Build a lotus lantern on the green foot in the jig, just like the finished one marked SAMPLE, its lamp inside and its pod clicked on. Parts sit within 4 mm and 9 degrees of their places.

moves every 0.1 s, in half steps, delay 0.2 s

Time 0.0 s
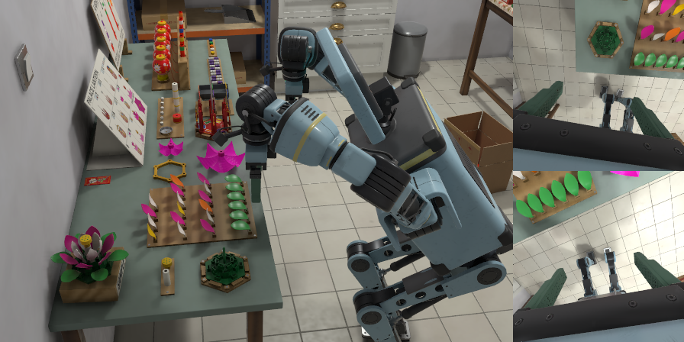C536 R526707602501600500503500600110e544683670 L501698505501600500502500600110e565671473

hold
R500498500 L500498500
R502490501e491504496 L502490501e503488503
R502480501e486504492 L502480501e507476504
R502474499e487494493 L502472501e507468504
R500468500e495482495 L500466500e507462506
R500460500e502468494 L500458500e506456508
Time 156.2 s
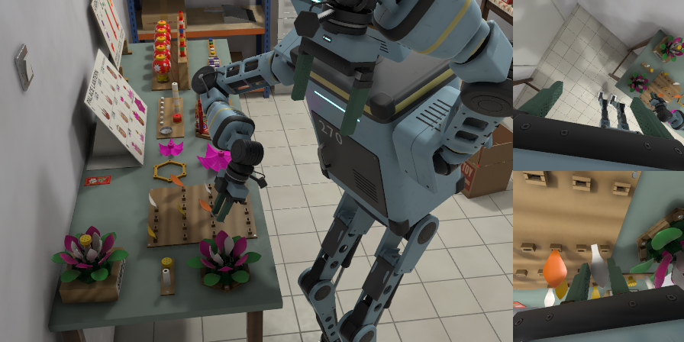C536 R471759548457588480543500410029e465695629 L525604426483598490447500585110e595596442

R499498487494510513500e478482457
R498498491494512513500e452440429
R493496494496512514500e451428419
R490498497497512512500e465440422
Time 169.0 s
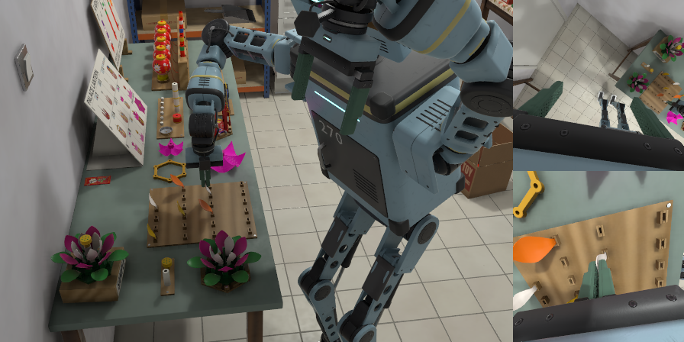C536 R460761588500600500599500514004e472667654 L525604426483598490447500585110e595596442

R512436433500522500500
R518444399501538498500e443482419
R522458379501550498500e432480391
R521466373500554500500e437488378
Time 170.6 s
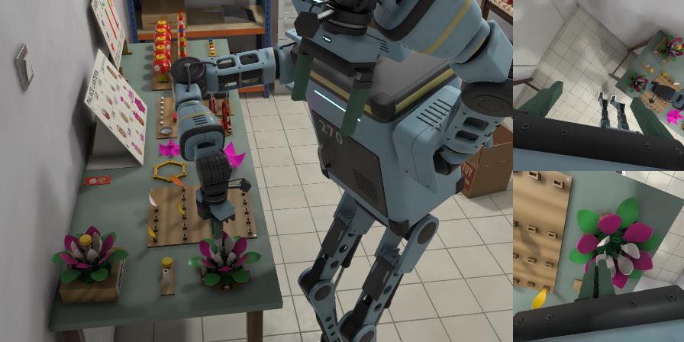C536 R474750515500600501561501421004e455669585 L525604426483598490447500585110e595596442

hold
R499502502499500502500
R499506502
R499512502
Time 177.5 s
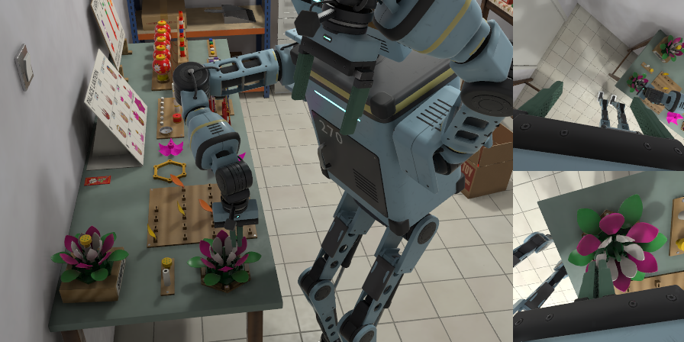C536 R488750510501600501401501487004e457667575 L525604426483598490447500585110e595596442

R500502500502496501500
R498510499
R500516500
R500512500
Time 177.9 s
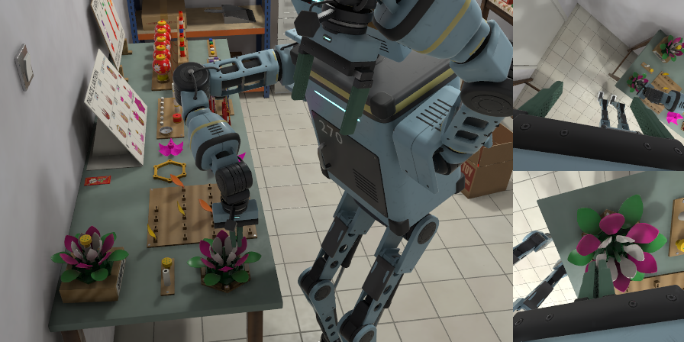C536 R487751510501600502401501486004e457667574 L525604426483598490447500585110e595596442

hold
hold
hold
R500506500
R500512500500500500513
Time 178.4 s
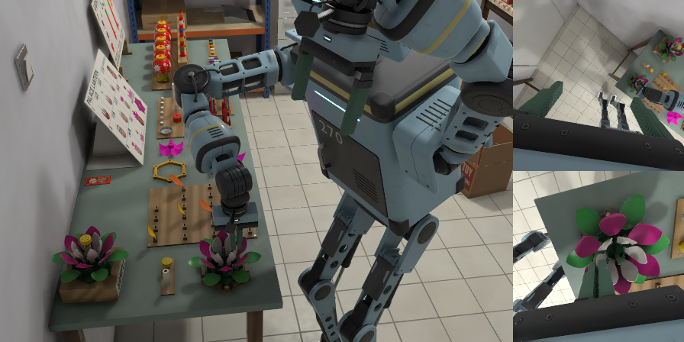C536 R487753510501600502401501485004e457668574 L525604426483598490447500585110e595596442

hold
hold
hold
R500494500
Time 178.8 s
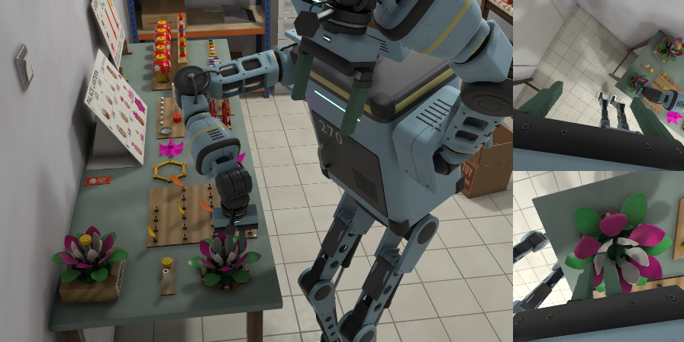C536 R487754510501600502401501486017e458669574 L525604426483598490447500585110e595596442

R497462497500504500500
R483432493500514500500
R443442483500540500500
R400478470500568500513e498490506
R379516464500584500500e502512494
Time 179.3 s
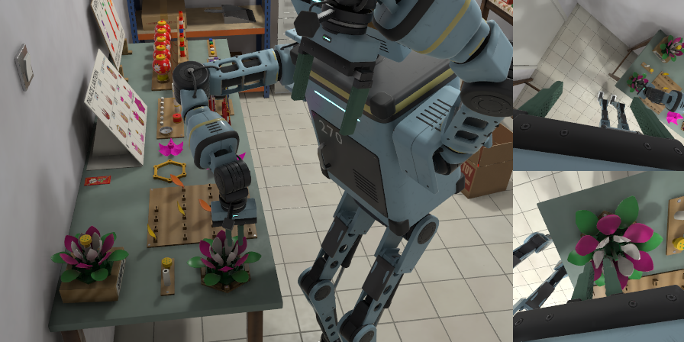C536 R486747509501600501401501490017e457665575 L525604426483598490447500585110e595596442

R377542463500586500500
R381556466499586502500
R387552466499580504500
R410550474499558502500
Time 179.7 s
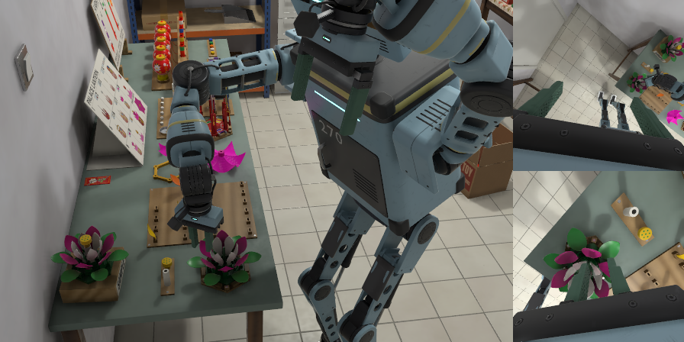C536 R459750501502600501415501552030e458669572 L525604426483598490447500585110e595597442

R437542481499532502500
R468524489498512501500
hold
R500502500499500502500
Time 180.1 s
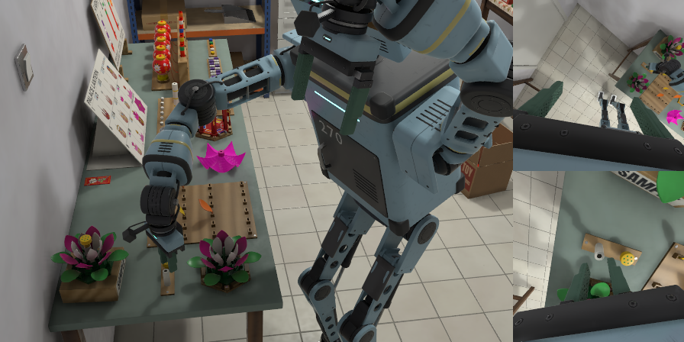C536 R442759496502600501439500579030e462677565 L525604426483598490447500585110e595596442

hold
hold
hold
hold
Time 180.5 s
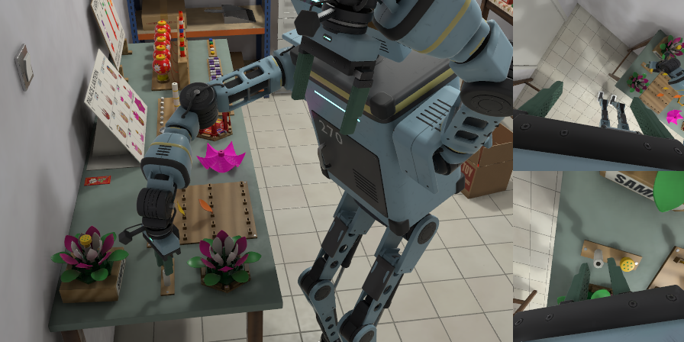C536 R442759496501600500439500580030e462677565 L525604426483598490447500585110e595596442

R500514500
R501526498
R501528498
R498518499499498502470
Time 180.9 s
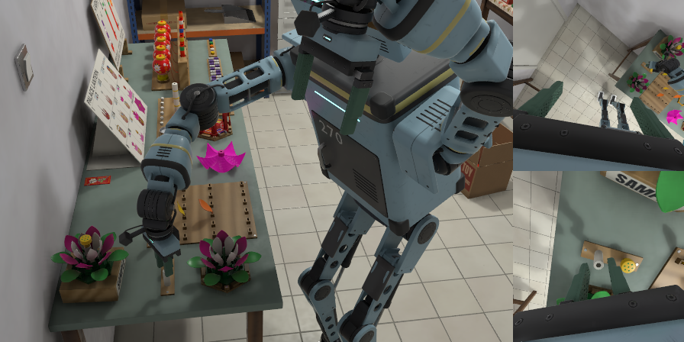C536 R442762496501600501439500579030e463679564 L525604426483598490447500585110e595596442

R499512502
R502504501500500500500
hold
R500498500
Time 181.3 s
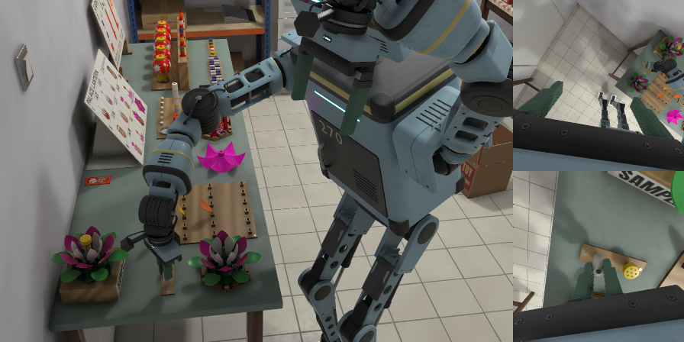C536 R442765496500600500439500579017e464680564 L525604426483598490447500585110e595596442

R500486500
R502466501
R517438505
R536418512
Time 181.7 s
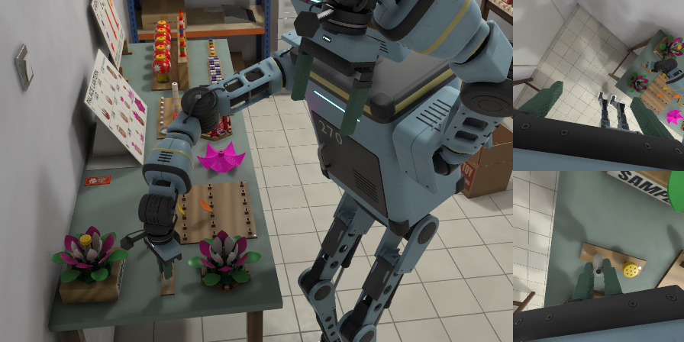C536 R442761496500600500439500579016e463678564 L525604426483598490447500585110e595596442

R561412520
R584418528e478434544
R598428534
R604440536
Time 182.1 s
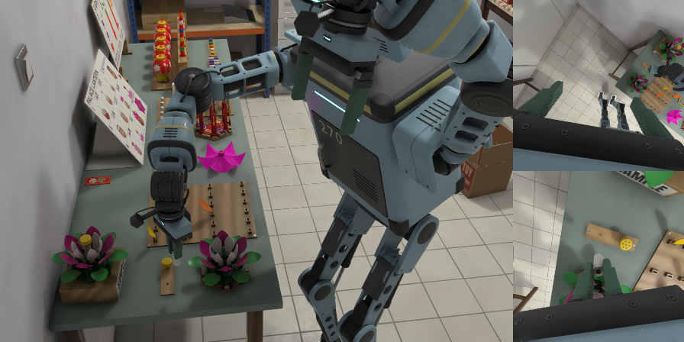C536 R451746499500600500439500579016e458669571 L525604426483598490447500585110e595596442

R604466536
R597494532
R565526521
R528542510
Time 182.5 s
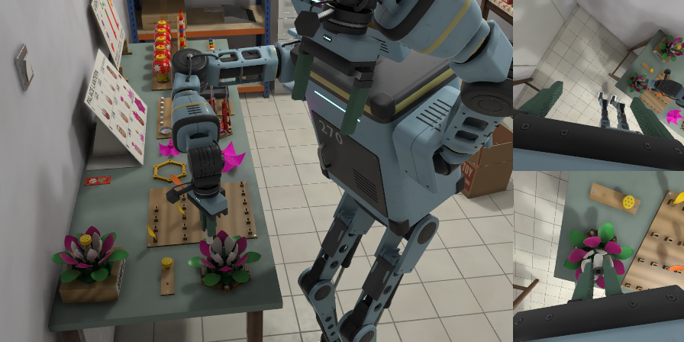C536 R473735506500600500439500579016e456659578 L525604426483598490447500585110e595596442

R508532502
R500512500
R500502500
hold
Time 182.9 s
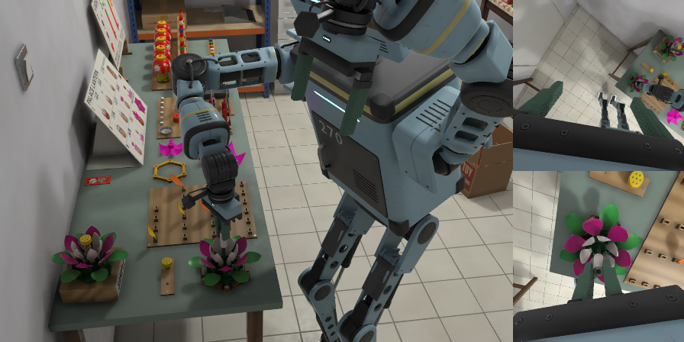C536 R479742508501600500439500579016e456662578 L525604426483598490447500585110e595596442

hold
R499502502
R498504501
R498506501
R500508500
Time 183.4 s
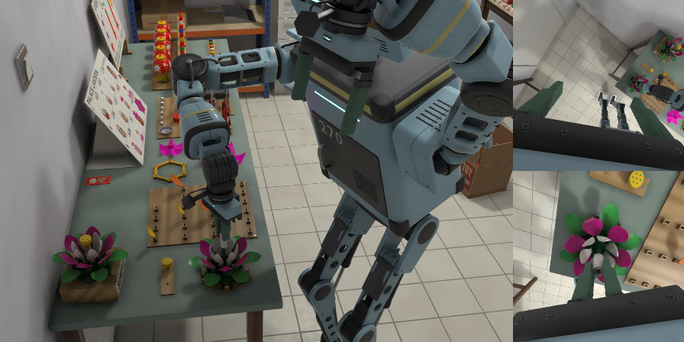C536 R479742509501600500439500579016e456662578 L525604426483598490447500585110e595596442

R500512500
R500516500
R500512500
hold
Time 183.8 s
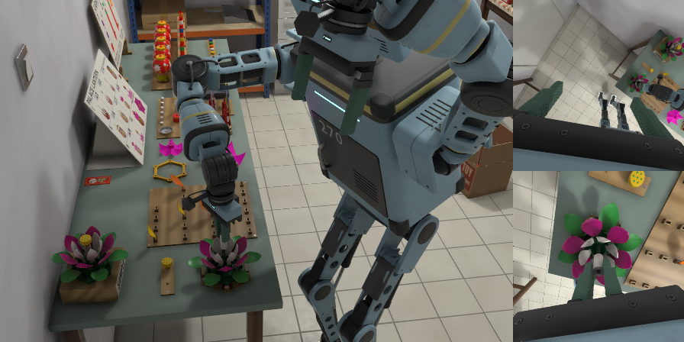C536 R479744509501600500439500579016e456663578 L525604426483598490447500585110e595596442

hold
R500516500
R500534500e503512495
R500544500
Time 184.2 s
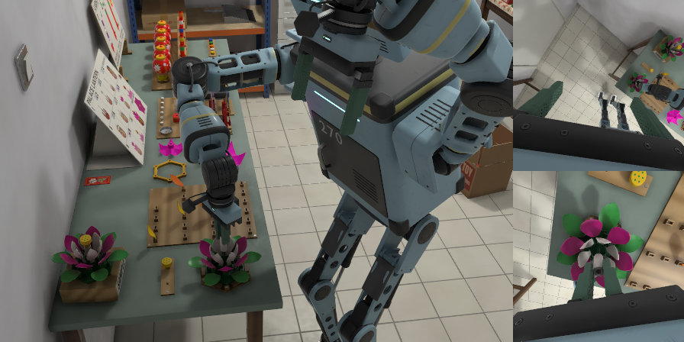C536 R479745509501600500439500579016e456665577 L525604426483598490447500585110e595596442

R500542500
R500538500
R498526499
R500516500
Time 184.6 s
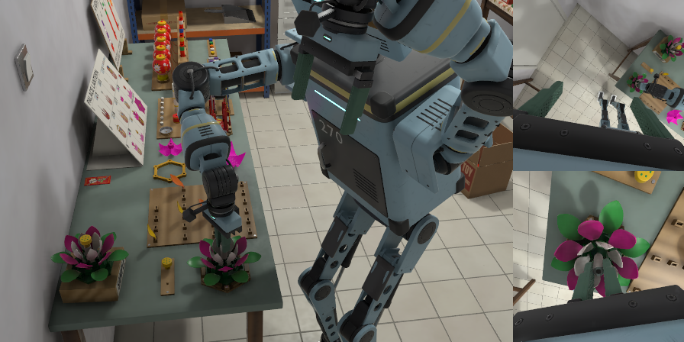C536 R479753509501600501439500579016e457668576 L525604426483598490447500585110e595596442

R500508500498500501510
R500502500499500502509
R500500500500500500500
R500500500
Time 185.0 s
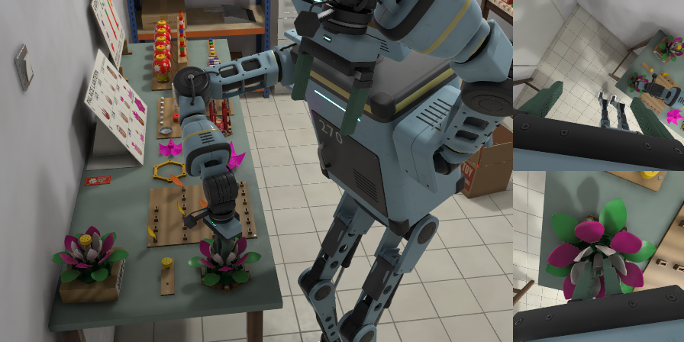C536 R479758509500600500439500579024e457670575 L525604426483598490447500585110e595596442

R500494500
R500462500
R490430499500506500500
R454430502500534500500
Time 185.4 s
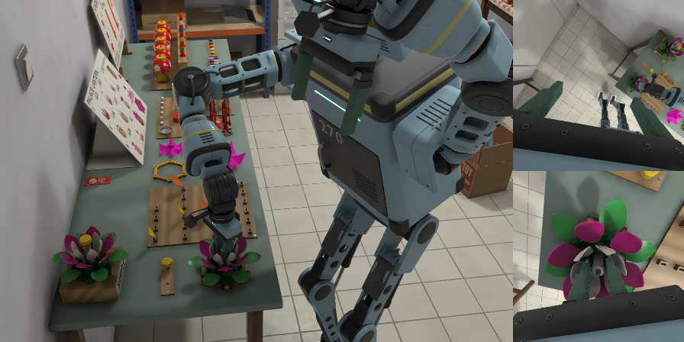C536 R479757509500600500439500579025e457670576 L525604426483598490447500585110e595596442

R414454506500562500517
R386498509500580500500
R378538507500588500500e497522512
R382566508500590500500e503538497
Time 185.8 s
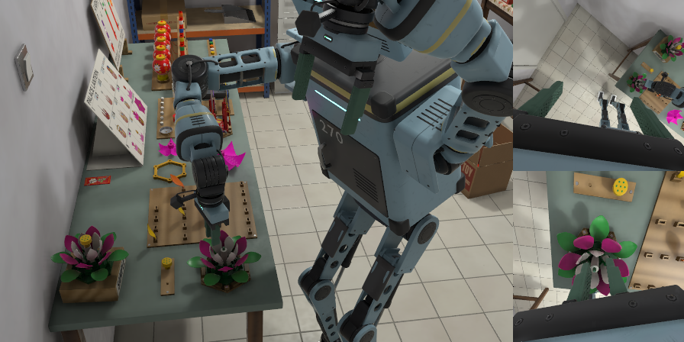C536 R469744509500600500459500591025e455664581 L525604426483598490447500585110e595596442

R397576506500584500500e507548487
R429576504499562502500
R462570502499536502500
R484540500499514502500
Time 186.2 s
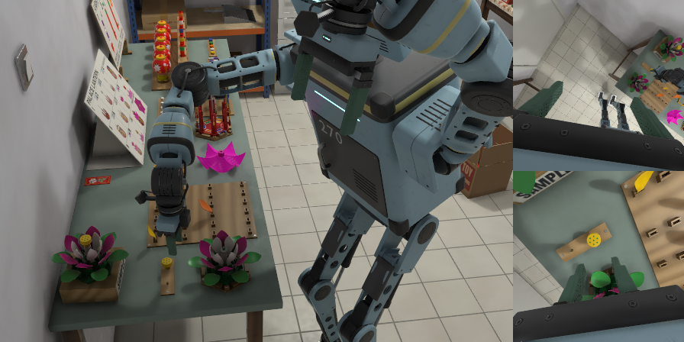C536 R445756511501600500523500597042e456671581 L525604426483598490447500585110e595596442

hold
R502502501499500502500
hold
hold
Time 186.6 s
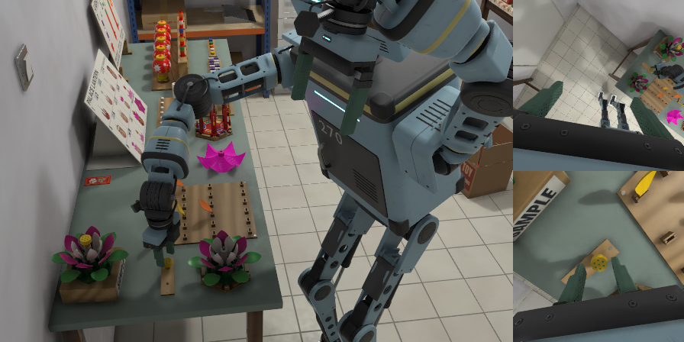C536 R439765511500600500538499592042e457677578 L525604426483598490447500585110e595596442

R500512500
R500524500499500498500
R502526501
R501518498500500500460
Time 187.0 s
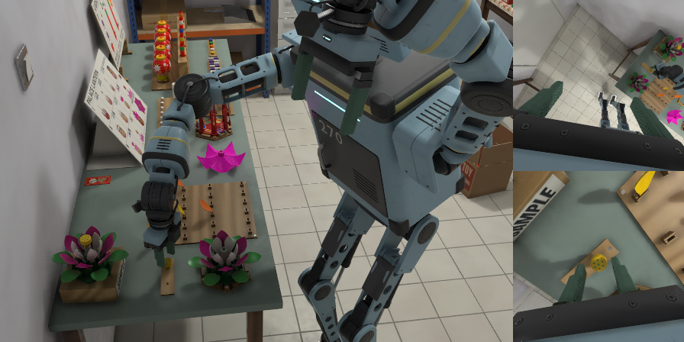C536 R440767511500600500538500592042e458679578 L525604426483598490447500585110e595596442

R501510498500500500460
R500504500500500500463
hold
R500498500
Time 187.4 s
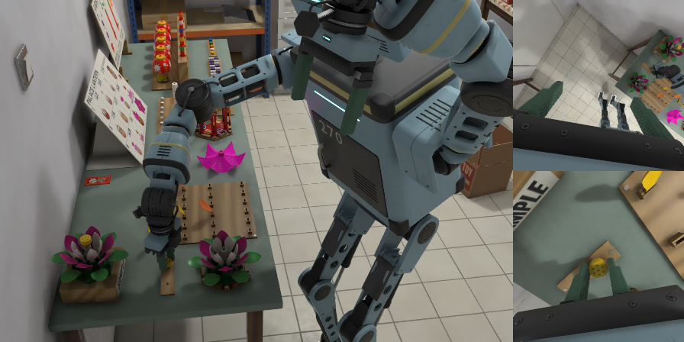C536 R440770511501600500539500592027e458680577 L525604426483598490447500585110e595596442

R500484500
R502466499
R517438498
R538420498
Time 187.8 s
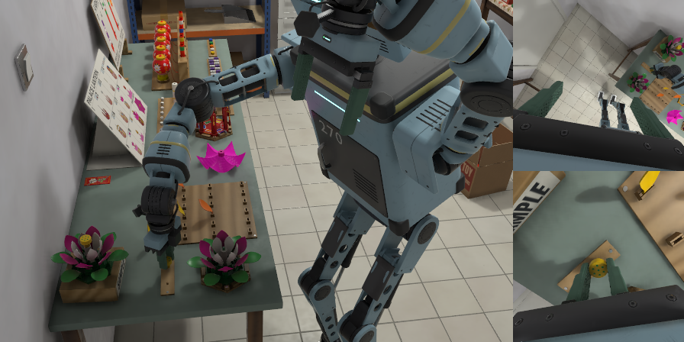C536 R440768511500600500538500592027e458680578 L525604426483598490447500585110e595596442

R565412497
R590420495
R603428494e497450503
R609440494e500456492
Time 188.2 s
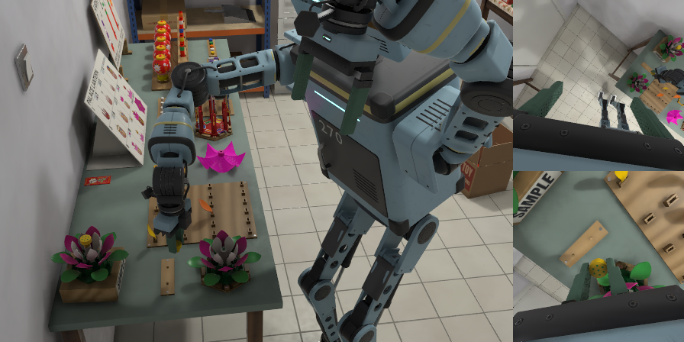C536 R453749510500600499538501592027e455667583 L525604426483598490447500585110e595596442

R609466494
R601496494
R566522495
R530542497
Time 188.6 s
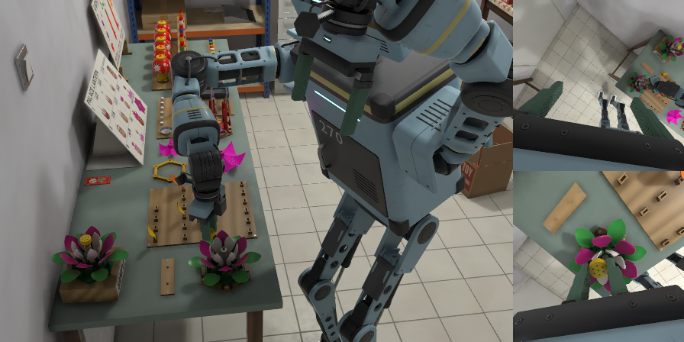C536 R473741509500600500538500592027e455662581 L525604426483598490447500585110e595596442

R508532500
R500512500
hold
hold
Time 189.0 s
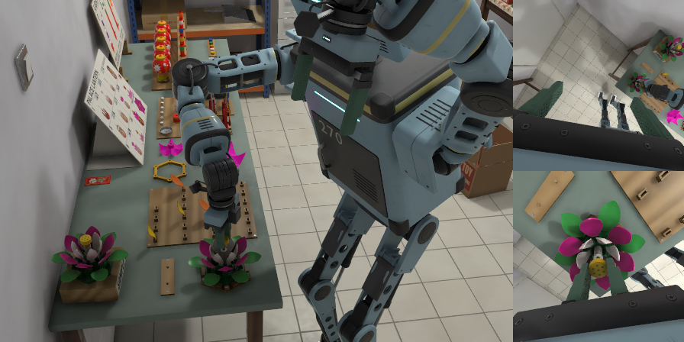C536 R479747509501600500539500592027e456665577 L525604426483598490447500585110e595596442

R498502501
R498506501
R498512499501500498500
R500516500
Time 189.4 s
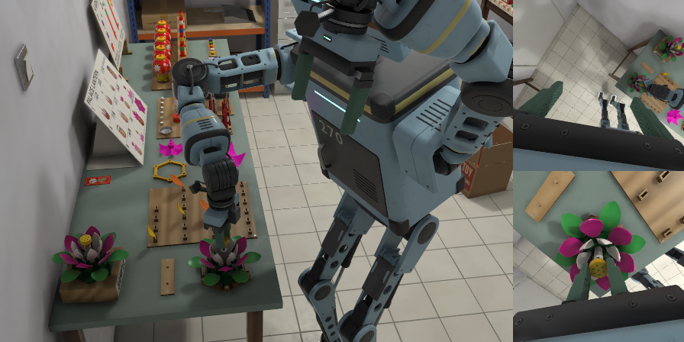C536 R479748509501600500538500592027e456665577 L525604426483598490447500585110e595596442

R502512501
hold
hold
hold
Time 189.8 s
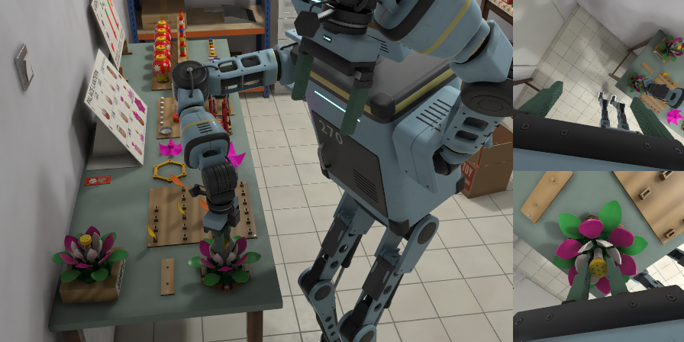C536 R479750509502600500538499592027e456667577 L525604426483598490447500585110e595596442

R500504500
R500508500
R500512500
R500518500
R500520500
R498522501
R498522501500500500500
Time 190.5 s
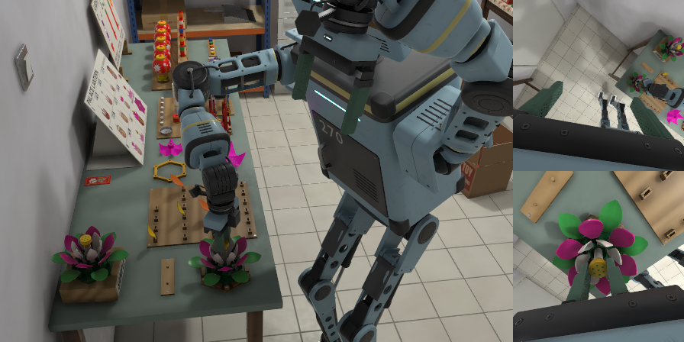C536 R479751509501600500538500592027e456667577 L525604426483598490447500585110e595596442

hold
R498516501
R498510501
R498504501
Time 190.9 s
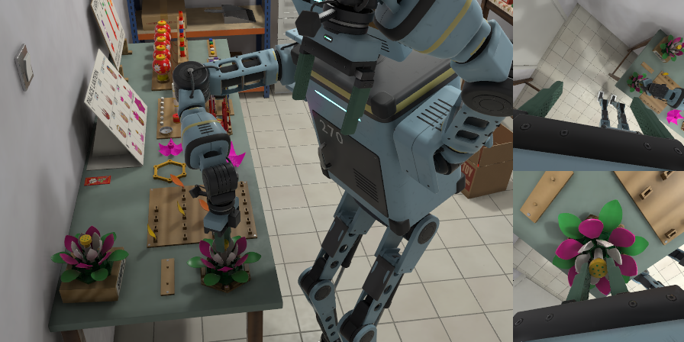C536 R479751509501600500538500592027e456667577 L525604426483598490447500585110e595596442

R498500501
R498496501
hold
R500496500
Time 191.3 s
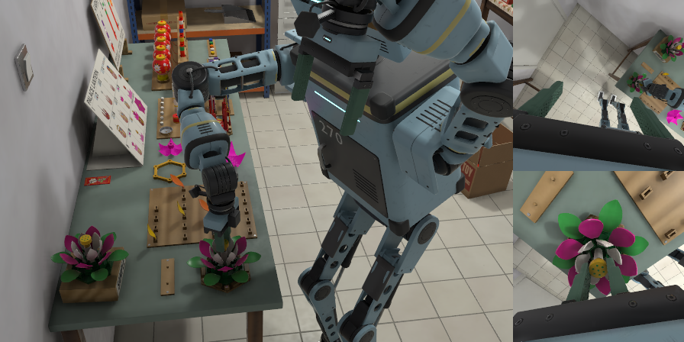C536 R479751509501600500538500592027e456667577 L525604426483598490447500585110e595597442

hold
hold
hold
R500502500
R500504500500500500514
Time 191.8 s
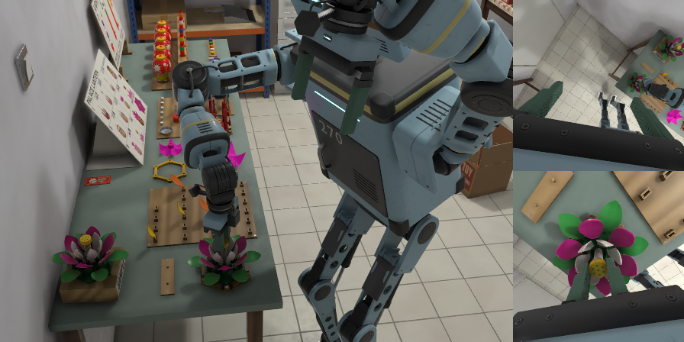C536 R479750509501600500538499592027e456667577 L525604426483598490447500585110e595596442

R500504500
R500502500
hold
R500496500
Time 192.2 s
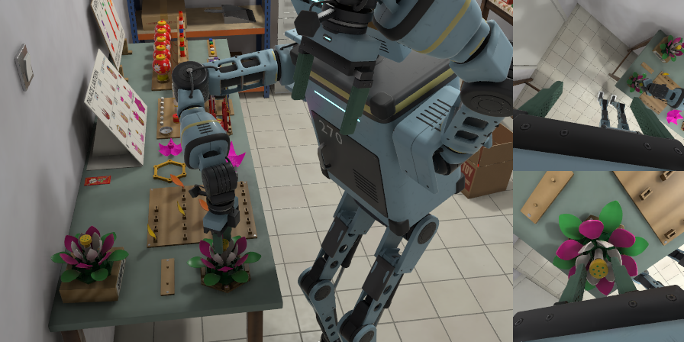C536 R479750509501600500538499592041e456667577 L525604426483598490447500585110e595596442

R500472500
R502444501e497462505
R515418500e499448504
R529402499500500500540e501442502
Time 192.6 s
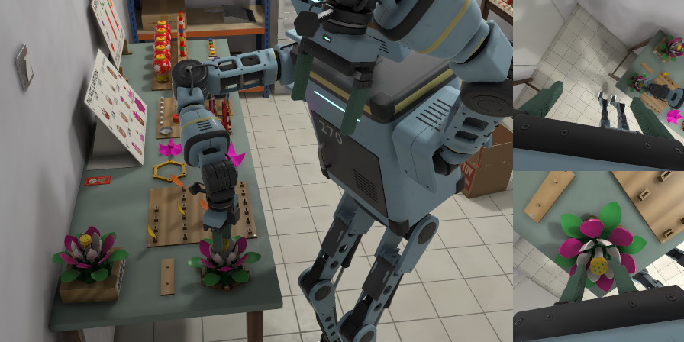C536 R479745509501600500538500592041e456664578 L525604426483598490447500585110e595596442

R537400500500500500540
R539410500502500499540
R533428499502500499540
R523450498500500500536
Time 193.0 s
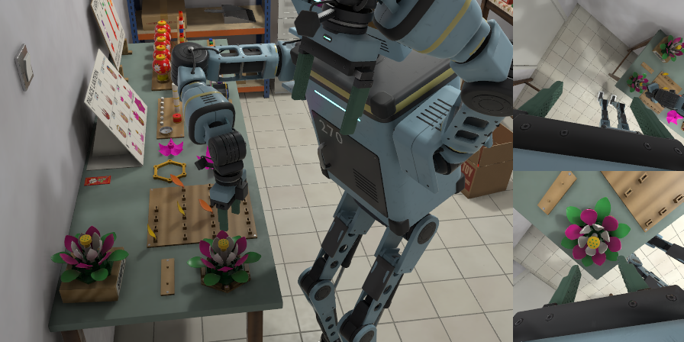C536 R485726509501600500538500592067e456654578 L525604426483598490447500585110e595596442

R511474499
hold
hold
hold
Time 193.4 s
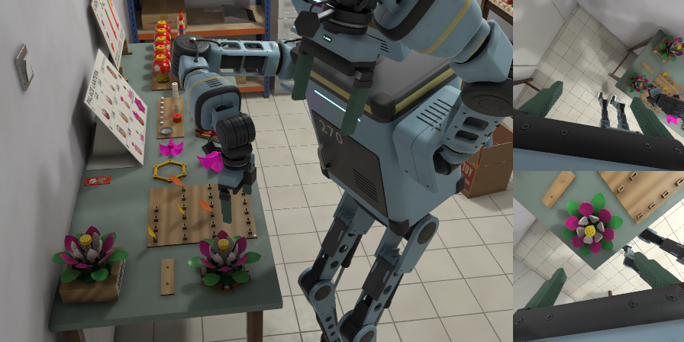C536 R489717508501600500539500592110e457648577 L525604426483598490447500585110e595596442

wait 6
R502500501
hold
R500500500
hold
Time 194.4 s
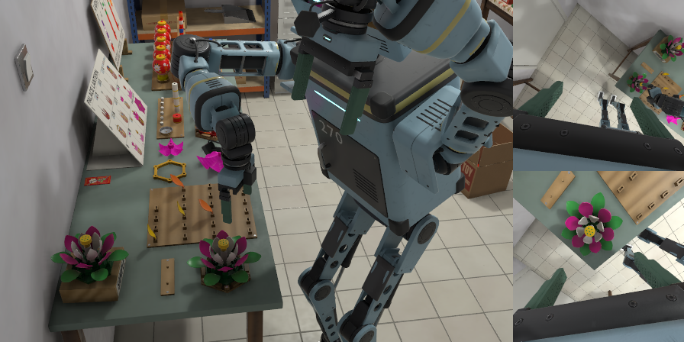C536 R489717508501600500539500592110e457648577 L525604426483598490447500585110e595596442

hold
hold
hold
hold
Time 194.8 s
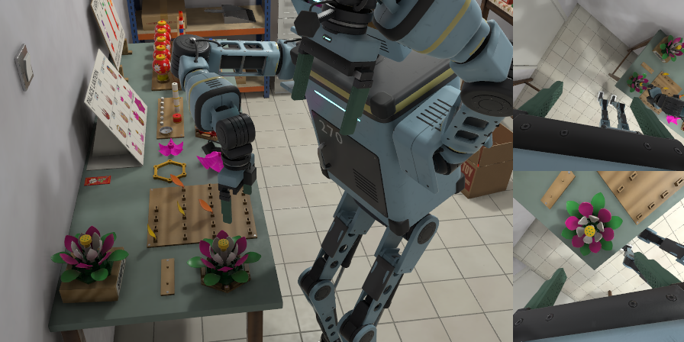C536 R489717508501600500538500592110e457648577 L525604426483598490447500585110e595596442

done
